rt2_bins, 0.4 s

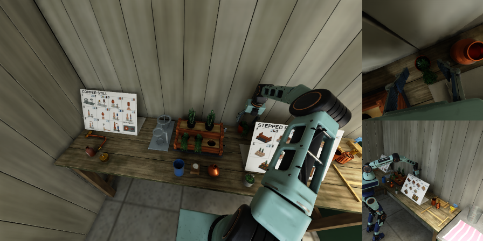R 694 -198 121, 19 -3 -98, -13 -99 0, 90. Base. Camera 0 147 759, 70 11 -71, 15 -99 0

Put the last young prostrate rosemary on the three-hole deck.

0 134 126 101 128 128 126 89 128 128 128
